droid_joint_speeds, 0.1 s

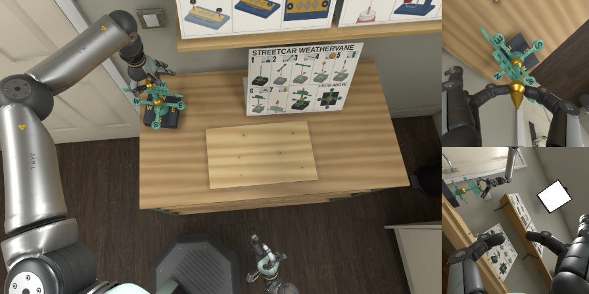R joints 16 15 -59 32 -43 104 -9, 388 -56 949, 36 70 62, -7 -65 76, 32, tips 0 -26 129, 23 102 129, 0 24 131, -23 103 129. L joints 105 62 -124 64 -74 16 86, 536 590 1100, 1 -1 -100, -99 11 -1, 19, tips 0 21 129, 23 -91 138, 0 -15 131, -23 -91 138. Torso joints 925. Base. Camera 335 71 1960, 21 19 -96, 66 -75 -1

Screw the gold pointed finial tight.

[-0.01, 0.01, 0.00, 0.02, 0.00, -0.01, 0.00, 0.74, 0.000, 0.000, 0.000, 0.000, 0.000, 0.000, 0.000, 0.000, 0.000, 0.000, 0.000, 0.000, 0.28, -0.04, -0.48, 0.14, 0.23, 0.17, -1.77, 0.97, 0.000, 0.000, 0.000, 0.000, 0.027, 0.012, 0.000, 0.000, 0.000, 0.000, 0.026, 0.012, -0.001, 0.000, 0.000, 0.00]
